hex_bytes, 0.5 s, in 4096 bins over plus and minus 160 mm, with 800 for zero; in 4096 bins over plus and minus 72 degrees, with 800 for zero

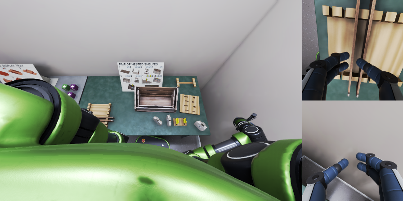R 632 671 146, 77 61 18, 49 -39 -78, 16, tips 0 -17 145, 12 16 146, -12 16 146. L -509 851 219, 0 100 -5, -1 5 100, 14, tips 0 16 145, 12 -15 147, -12 -15 146. Base. Camera 941, 0 91 42, 100 0 0

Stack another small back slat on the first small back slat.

800800800800800800DF98008008008008008008008008007E37FD9FB800800800E25800800800800800800800800800800800800
